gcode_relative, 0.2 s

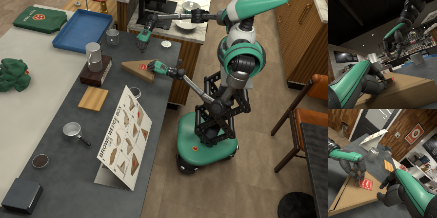R 576 -79 1000, 8 25 -97, 31 92 26, 3, tips 15 34 124, 16 60 125, 6 44 75, -10 40 66, -22 39 60. L 523 -9 937, 75 -30 -59, -64 -9 -76, 0, tips 16 -40 123, 17 -51 125, 7 -45 63, -11 -43 56, -22 -42 51. Base. Camera 406 1292 2096, -1 -64 -77, -99 -11 10

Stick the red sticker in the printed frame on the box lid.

T1 G91 G1 X-0.3 Y5.3 Z-3.3 A-1.4 B0.3 C0.5 S2.8
